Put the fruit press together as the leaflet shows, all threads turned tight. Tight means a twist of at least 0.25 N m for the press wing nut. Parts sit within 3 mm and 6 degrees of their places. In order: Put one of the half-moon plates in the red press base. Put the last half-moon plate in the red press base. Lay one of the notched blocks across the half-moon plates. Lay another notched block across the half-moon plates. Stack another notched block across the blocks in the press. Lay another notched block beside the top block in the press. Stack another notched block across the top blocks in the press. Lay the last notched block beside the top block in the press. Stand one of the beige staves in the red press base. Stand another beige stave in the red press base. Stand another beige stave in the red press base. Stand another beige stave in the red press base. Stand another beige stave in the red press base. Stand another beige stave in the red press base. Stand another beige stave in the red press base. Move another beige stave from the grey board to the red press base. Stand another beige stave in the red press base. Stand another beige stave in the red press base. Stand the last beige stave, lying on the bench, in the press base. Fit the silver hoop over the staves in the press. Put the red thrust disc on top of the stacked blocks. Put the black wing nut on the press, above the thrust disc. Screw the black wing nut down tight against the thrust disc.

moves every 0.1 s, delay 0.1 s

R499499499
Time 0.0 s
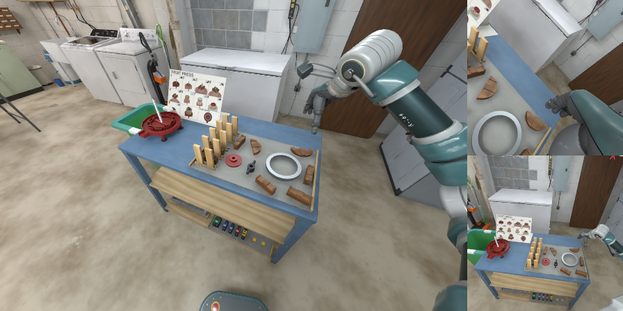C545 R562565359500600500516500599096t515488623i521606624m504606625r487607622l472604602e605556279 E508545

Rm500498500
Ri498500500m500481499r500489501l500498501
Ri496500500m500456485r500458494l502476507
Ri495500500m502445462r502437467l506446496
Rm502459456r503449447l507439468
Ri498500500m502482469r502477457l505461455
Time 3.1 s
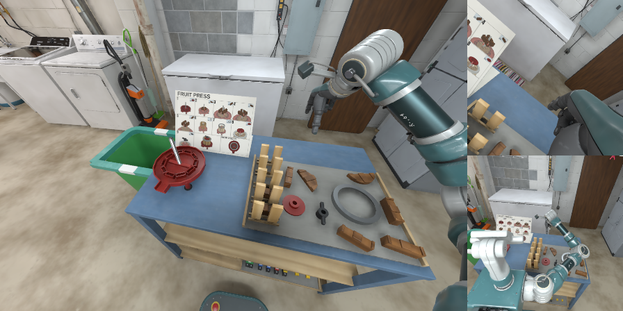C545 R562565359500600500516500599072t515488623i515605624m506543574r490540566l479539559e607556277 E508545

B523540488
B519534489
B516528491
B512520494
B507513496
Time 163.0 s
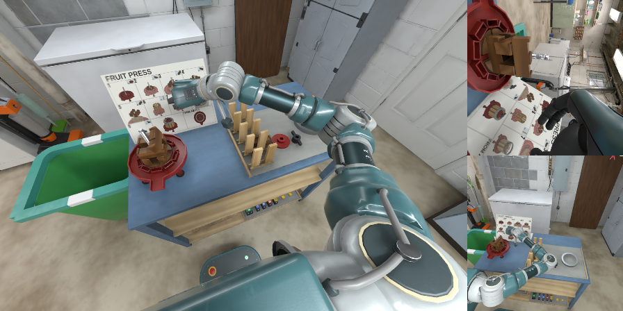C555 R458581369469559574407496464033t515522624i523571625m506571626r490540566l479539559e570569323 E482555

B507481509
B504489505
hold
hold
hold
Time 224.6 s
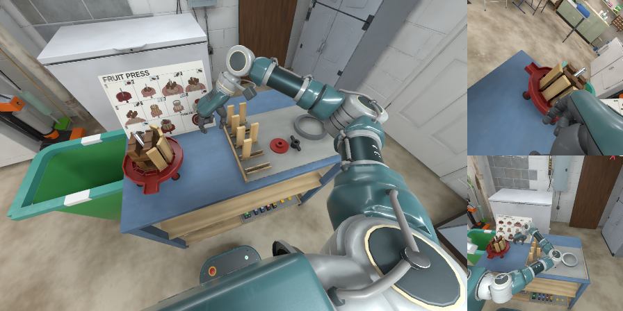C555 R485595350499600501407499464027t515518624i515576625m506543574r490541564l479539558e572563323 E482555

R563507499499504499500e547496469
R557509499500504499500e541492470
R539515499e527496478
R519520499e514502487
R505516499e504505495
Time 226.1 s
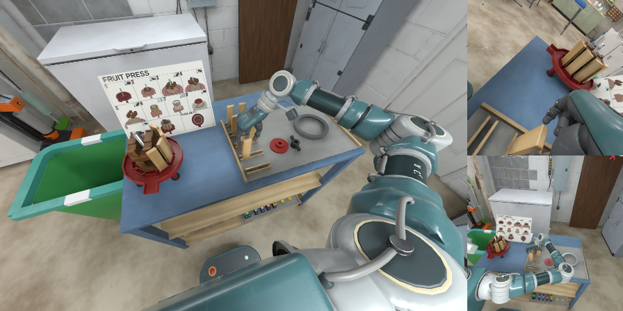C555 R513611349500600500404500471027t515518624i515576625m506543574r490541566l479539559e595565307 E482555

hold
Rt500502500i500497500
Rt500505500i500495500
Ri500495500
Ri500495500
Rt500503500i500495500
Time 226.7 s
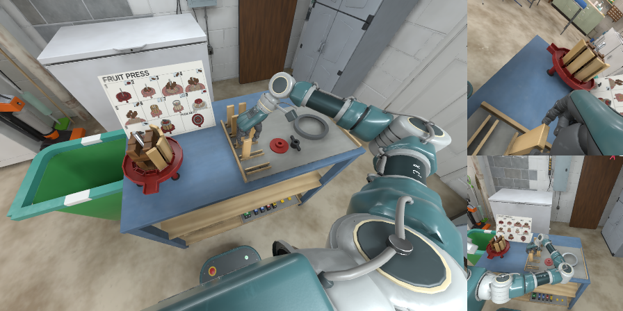C555 R512611350500600500404500471021t516521624i515572625m506543574r490541566l479539559e595565307 E482555

Rt500503500i500495500
Rt500499500i500499500
Rt500508498i501490497m500500499r500500499
Rt501518495i502481494m500500497r500500497l501501498
Rt502526492i504476491
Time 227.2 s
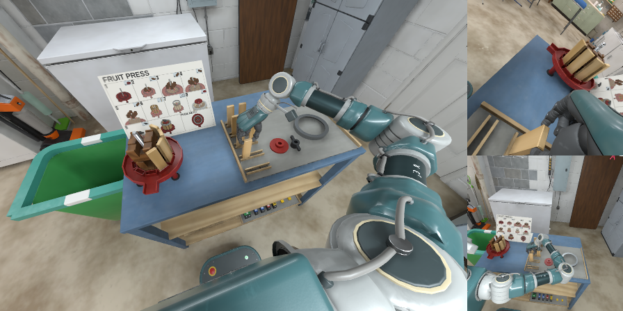C555 R512611350500600500404500471018t515523624i515567625m507543573r490541565l479539559e595565307 E482555

Ri504477492m500500497r500500497l501500497
Rt502525493i504476492m500500497r500500497l500500498
Ri502476492m500500497l500500498
Rm500500497r500500497l500500498
hold
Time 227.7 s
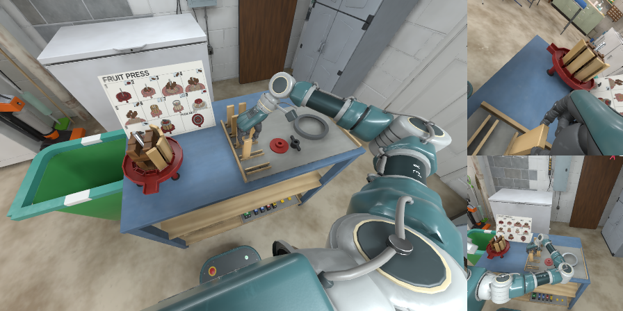C555 R512611350500600500404500471016t515524624i516567625m507543568r490541561l479539555e595565307 E482555

R499497498m500500497r500501497l500501498
R499486499
R497474497m500500497r500501498l500501498
R486472485500503500500
R472478470500507500500
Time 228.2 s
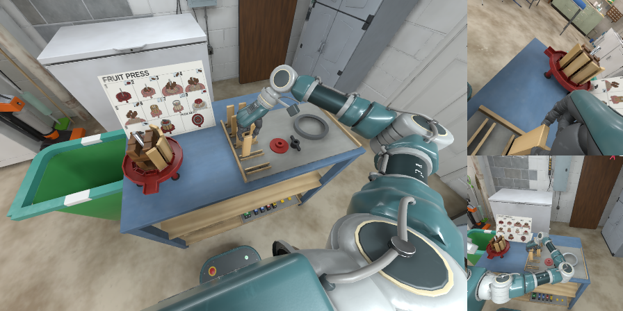C555 R512605349500600500404500471016t515524624i515567625m507543564r490542557l478541552e595564307 E482555

R459485457500510499500t503524493m500501499r500501499l500501499
R451489452500511500500e491497509
R446492451500512500500
R443492453500513500500
R440491457500514500500
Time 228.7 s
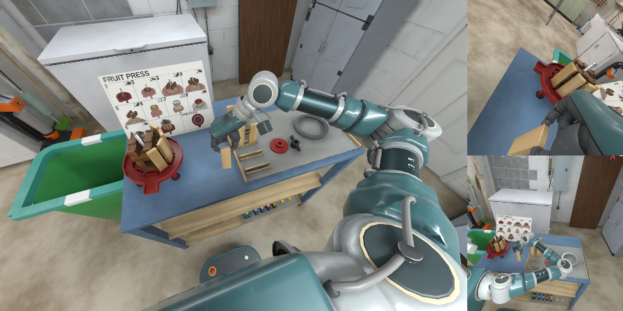C554 R489599328501600500401501489016t516524624i515567625m507544563r490542556l478542551e591562311 E482555

R437491462500514501500
R434491469500515501500
R431491477500515500500e426499530
R429490487500515500500e423494524
R429491497500514500500e425491516
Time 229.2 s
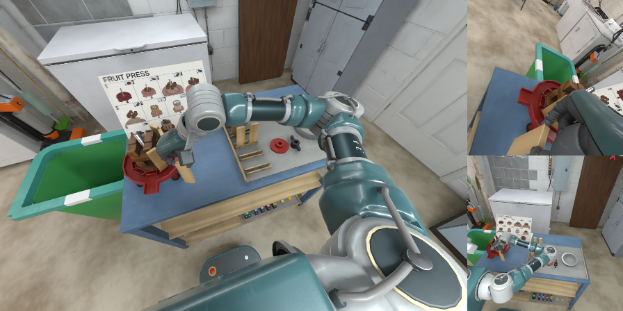C555 R456594313501600500401501514016t516524624i515567625m507544563r490542556l478542551e561564328 E482555

R429492507501513501500
R430492515501513501500
R432493518501513500500
R436494518500512500500
R450499514500509501500
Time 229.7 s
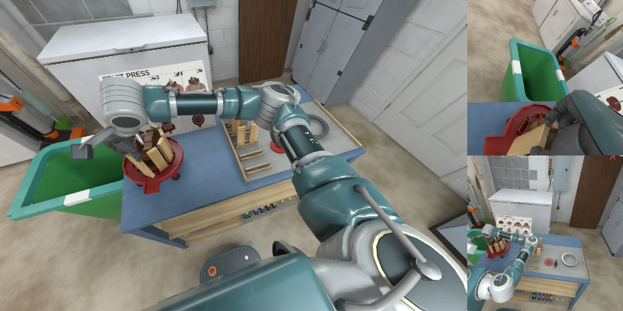C555 R421590318501600500407501536016t516524624i515567625m507544563r490542556l478542551e525559331 E482555

R467505510501506501500
R485505505501504501500
R496502502
hold
hold
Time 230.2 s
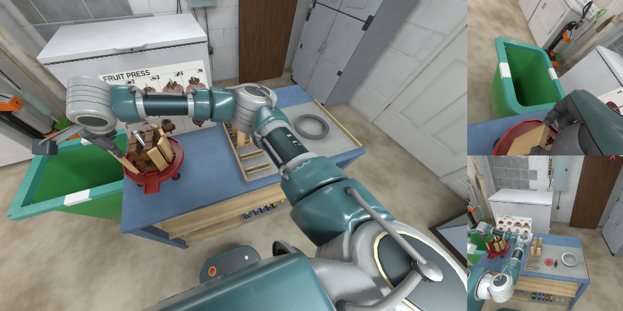C555 R409591322500600500410500543016t516524624i515567625m507544563r490542556l478542551e510558328 E482555

hold
hold
R500500500
hold
hold
hold
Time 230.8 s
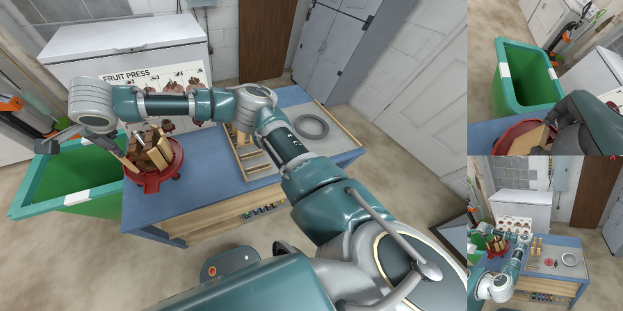C555 R409591323500600500410500543016t516524624i515567625m507544563r490542556l478542551e511558328 E482555

R504505504500499500500
R506511508500498500500
R506515507
R502514502
R500514499
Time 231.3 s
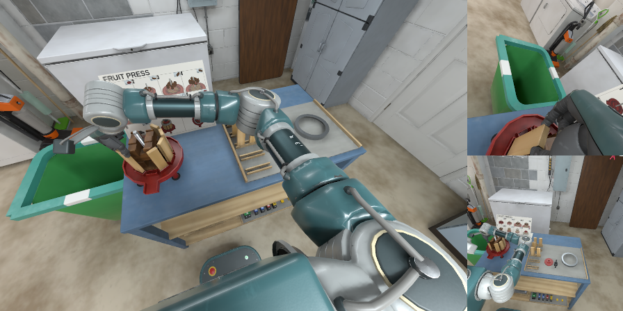C555 R411595325500600500409500542016t516524624i515567625m507544563r490542556l478542551e513561329 E482555

R499514498e501506499
R500510499t501525493m500501500r499501499e502503500
R500504499
R500502499500500500500
hold
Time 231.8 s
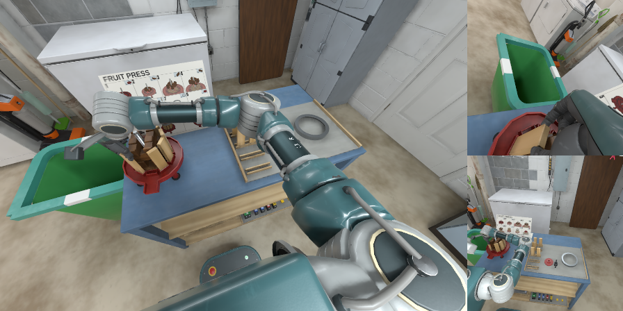C555 R410600325499600500409499542017t515525624i515567625m507545563r490543556l478542551e514563329 E482555

Rt501518495i503481494
R500501499t500506499i501494499
R500500499t500499500i500501500
Rt500499500i500501500
R500497499t500498500i500502500
R500487498t500498500i500502500
R502473499t500500499i500500499
R511463503500502500500t500501500i500499500m500500501r500499501l500500501
R524462509500505500500i500499500m500499505r500498504l501498503
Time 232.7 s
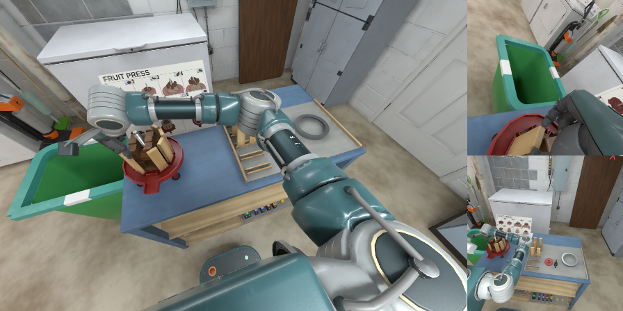C555 R411595325499600500409499542022t515521624i515571625m507545563r490543556l478542551e514561329 E482555

R541477517500509500500i500501500m500498507l501497504e536488509
R554495523500512500500i500501500m500498508r500499506l500499503e549499508
R562507526500514500500m500500506l501498503e556506505
R563509525500514499500r500500502l501500504e558508501
R562510525500513499500r500500502l501500504e557507497
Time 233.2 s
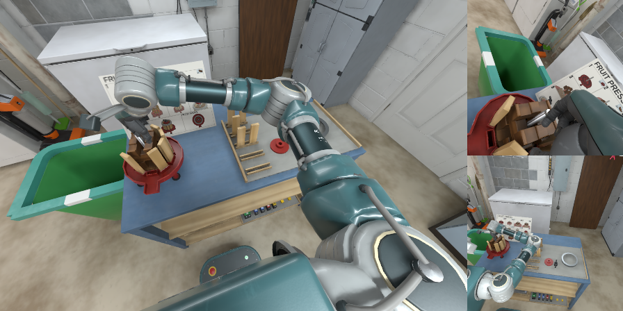C555 R432587334499600500417499556019t515523624i515571625m507543572r490541562l478539556e533558332 E482555

R561509525499513499500m500500501r500500502e557505493
R561510525499514499500e556503490
R561509525500514499500r500500502e555502486
R561509525500513499500e554503482
R561508526500513499500r500499501e553502478
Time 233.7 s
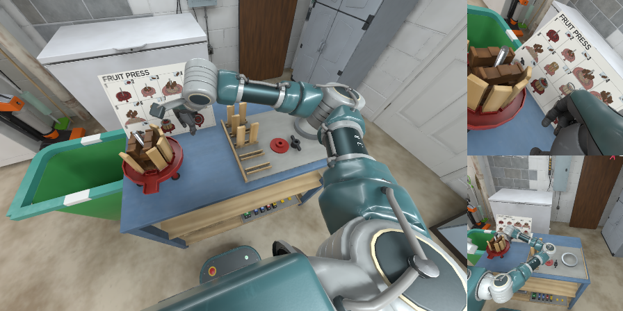C555 R461590346499600500431500573020t515523624i515571625m507544574r490541565l479539559e562559328 E482555

R561510526500513499500e548501476
R561509526500514499500e546499474
R561509525500514500500e543498472
R561508525500513500500e539497471
R559509524500513499500e535495472
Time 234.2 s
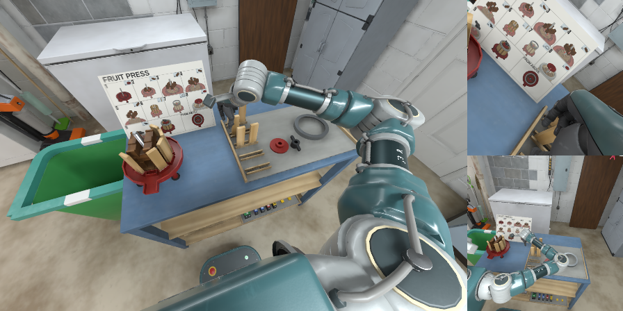C555 R496596361500600500453500588020t515523624i515571625m507544574r490540566l479539560e586560315 E482555

R555509523500512499500
R542511517501510500500
R527512510500506500500
R512509504500503499500
hold
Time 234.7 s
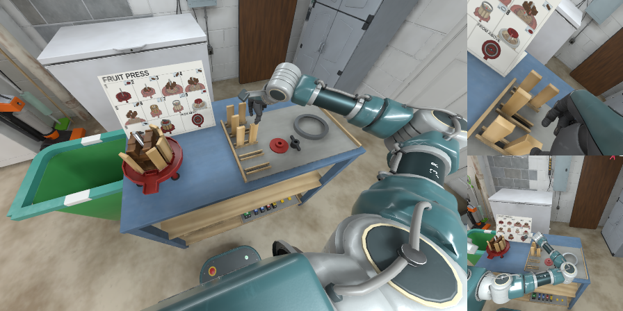C555 R520602371499600500470500595020t515523624i515571625m507544574r490540566l479539560e598558304 E482555

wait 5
R499499498
hold
hold
hold
R498507498t500501500i500499500
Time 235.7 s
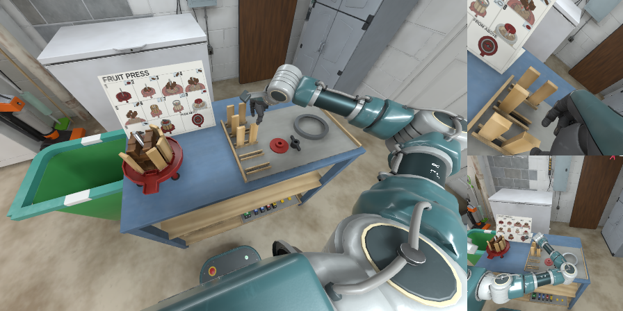C555 R521602371500600500470500596020t515523624i515571625m507544574r490540566l479539560e599558304 E482555

R498515498t500506499i501494499l500500499
R498519498t500502500i500498500l501500500
R499516499t500504500i500497500l501500500
R499510498t501512497i501489497m500500498r500501498l500500498
Rt500501500i500498500m500500501r500501500l499500500
